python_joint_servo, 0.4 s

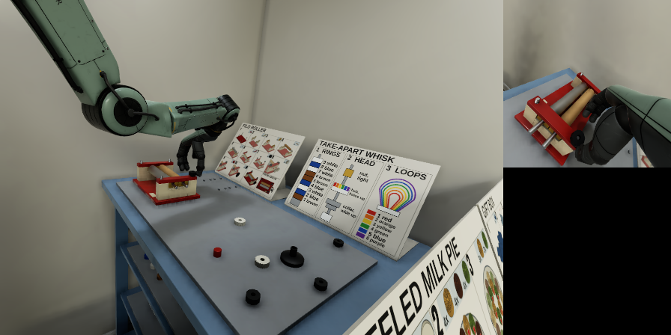R joints -11 25 75 38 -96 -80, 580 227 114, -1 1 -100, -13 99 1, 56, tips 14 17 149, 31 93 150, 8 92 150, -13 48 79. Torso joints 840. Base. Camera 123 -541 370, 68 69 -25, 73 -68 13
arm.servo_j([-0.195, 0.431, 1.314, 0.657, -1.675, -1.404])
arm.gripper.move(0.056)
arm.move_thumb(0.014, 0.017, 0.149)
arm.move_index(0.031, 0.093, 0.150)
arm.move_middle(0.008, 0.092, 0.150)
arm.move_ring(-0.013, 0.048, 0.079)
torso.move(0.840)
base.move(0.000, 0.000, 0.000)

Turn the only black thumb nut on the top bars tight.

arm.servo_j([-0.193, 0.422, 1.324, 0.657, -1.680, -1.400])
arm.gripper.move(0.058)
arm.move_thumb(0.021, 0.015, 0.149)
arm.move_index(0.031, 0.092, 0.150)
